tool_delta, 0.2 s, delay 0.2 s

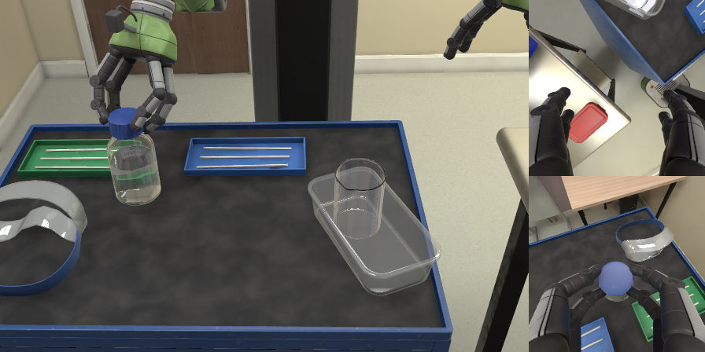R -217 487 738, -26 77 -59, -92 -1 40, 36, tips 19 -27 146, 18 25 147, -18 21 146, -18 -23 146. L 324 443 782, -5 100 -4, -67 0 74, 126, tips 18 74 147, 18 -74 147, -18 -74 147, -18 74 147. Camera 1595, -2 63 78, 100 4 0

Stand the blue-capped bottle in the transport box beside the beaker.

R561444471503501497485t500513496i500480493m500481493r500520493 L499500500500500500500
